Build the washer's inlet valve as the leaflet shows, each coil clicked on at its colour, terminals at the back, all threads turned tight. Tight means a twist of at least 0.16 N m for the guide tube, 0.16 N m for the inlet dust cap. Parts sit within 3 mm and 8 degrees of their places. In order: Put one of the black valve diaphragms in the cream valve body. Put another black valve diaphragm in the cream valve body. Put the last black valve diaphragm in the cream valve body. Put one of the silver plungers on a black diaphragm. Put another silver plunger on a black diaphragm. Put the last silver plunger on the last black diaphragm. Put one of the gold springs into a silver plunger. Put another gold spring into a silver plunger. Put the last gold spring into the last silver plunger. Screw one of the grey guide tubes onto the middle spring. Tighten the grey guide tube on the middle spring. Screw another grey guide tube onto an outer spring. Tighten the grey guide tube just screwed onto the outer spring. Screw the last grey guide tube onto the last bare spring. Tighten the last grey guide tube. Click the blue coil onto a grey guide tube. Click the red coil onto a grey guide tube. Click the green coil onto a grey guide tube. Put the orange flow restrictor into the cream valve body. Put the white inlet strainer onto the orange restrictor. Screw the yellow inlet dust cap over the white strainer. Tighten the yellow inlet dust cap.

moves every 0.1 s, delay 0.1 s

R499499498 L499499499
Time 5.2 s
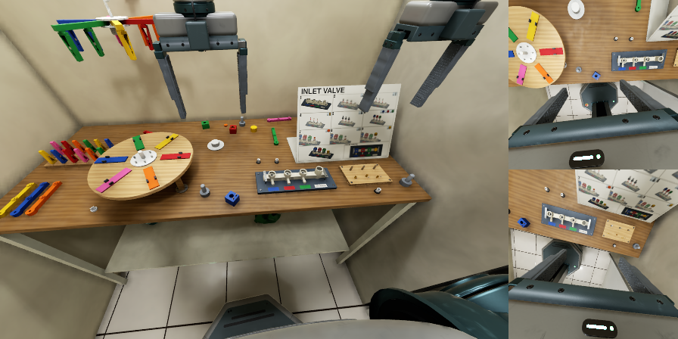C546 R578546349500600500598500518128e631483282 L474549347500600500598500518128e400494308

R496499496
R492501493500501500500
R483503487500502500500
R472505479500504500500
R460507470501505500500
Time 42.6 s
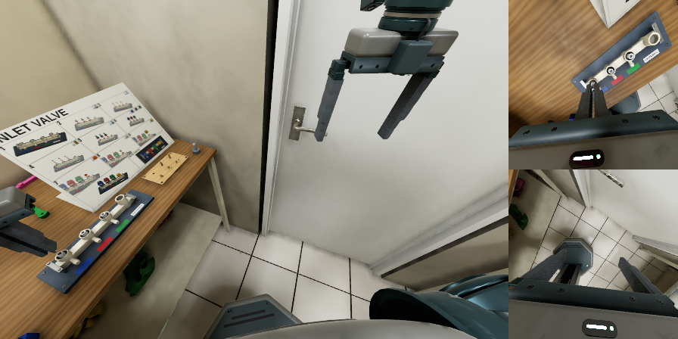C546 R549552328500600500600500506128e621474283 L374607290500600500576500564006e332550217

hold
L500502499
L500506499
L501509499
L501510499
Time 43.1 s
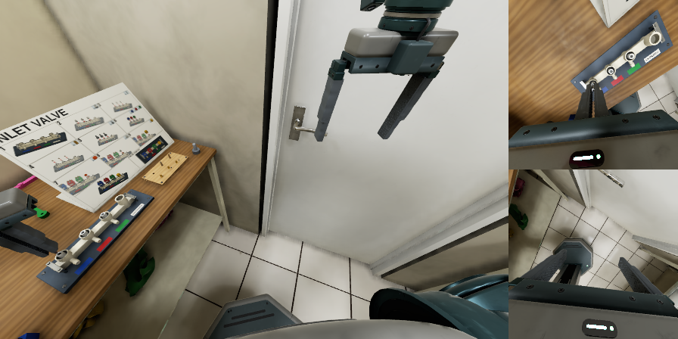C546 R549552328500600500600500506128e621474284 L374609290500600500576500564006e332550217

L501510499
L501508499
L501505500
hold
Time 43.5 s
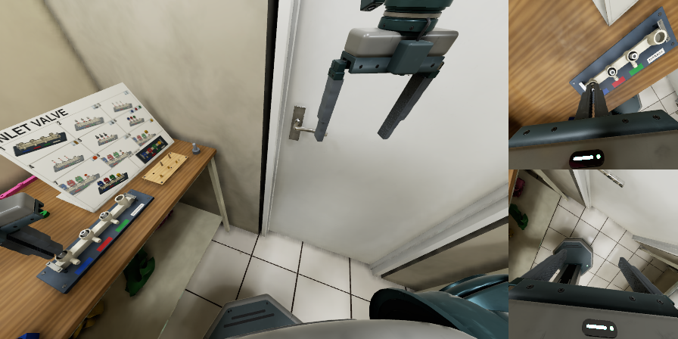C546 R549552328500600500600500506128e621474284 L374612289500600500576500564006e332551216

hold
hold
L501500499500500500510
hold
hold
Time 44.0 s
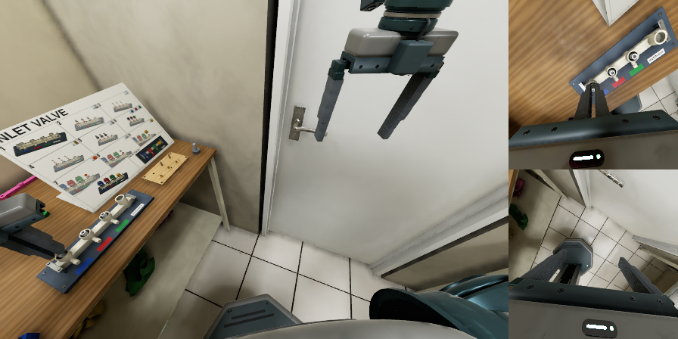C546 R549552328500600500600500506128e621474284 L374613290500600500576500564016e332551216

hold
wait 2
L500493499
L501486499
L501476502
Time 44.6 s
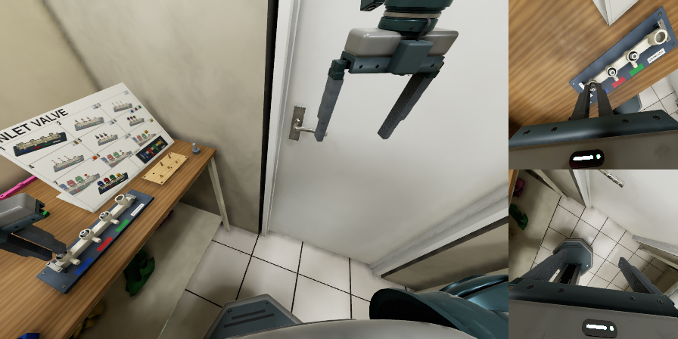C546 R549552328500600500600500506128e621474283 L374612289500600500576500564016e332551216

L503471507500500500507
L508471523e499483530
L513475540e500475549
L518483557e504468566
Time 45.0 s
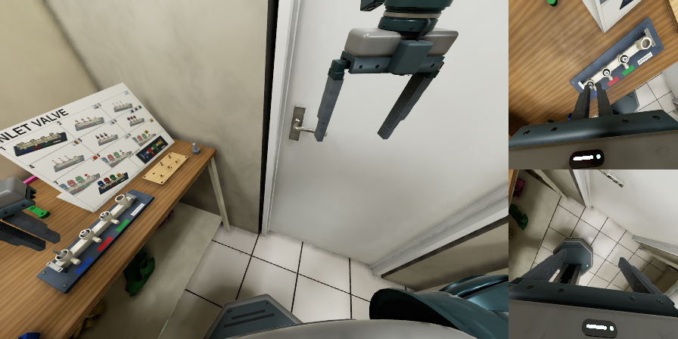C546 R549552328500600500600500506128e621474284 L376603294500600500577500564016e332549221

L521490567
L523496572
L523499573
L523502573e522482572
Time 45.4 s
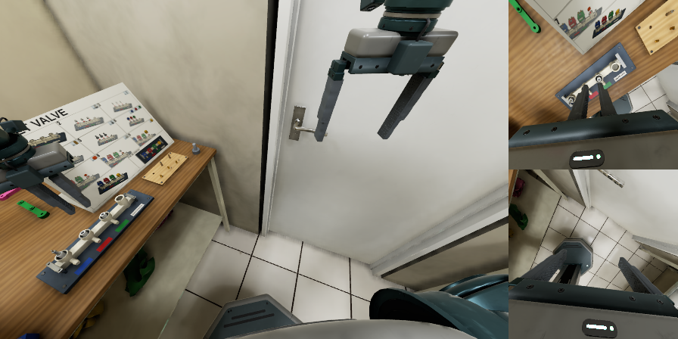C546 R549552328500600500600500506128e621474283 L383600320500600499576501564023e336536251

L523503573e526485570
L523504573e530487568
L524504573
L523506573
